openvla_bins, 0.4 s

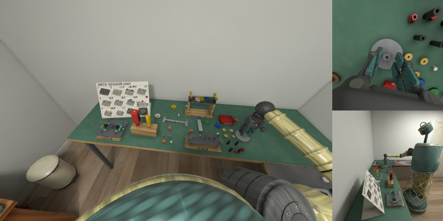R 569 158 797, 0 73 68, -99 -8 9, 34. Base. Head -24 44. Camera 724, 0 -72 -69

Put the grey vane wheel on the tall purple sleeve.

130 133 134 128 128 128 78 128 128 128 128 128
